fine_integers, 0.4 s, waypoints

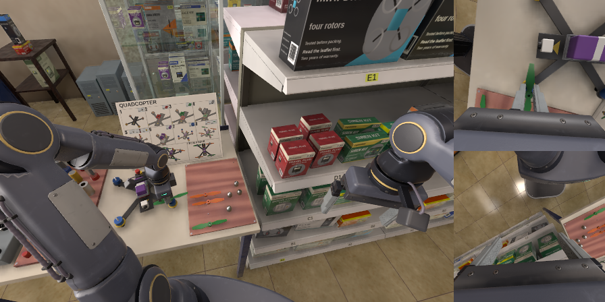R 307 -205 305, 0 0 -100, 0 100 0, 110. L 371 318 63, -2 2 -100, 80 59 0, 14. Base. Camera 50 19 701, 68 16 -72, 23 -97 0
30720,-20464,30469,-2,-31395,7,11000,37100,31810,6272,-14034,-27820,-184,1358,0,0,0

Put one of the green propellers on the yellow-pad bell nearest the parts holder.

30702,-20454,30475,-2,-31405,3,11000,37076,31806,5176,-14038,-27815,-184,1235,-1,-1,-1
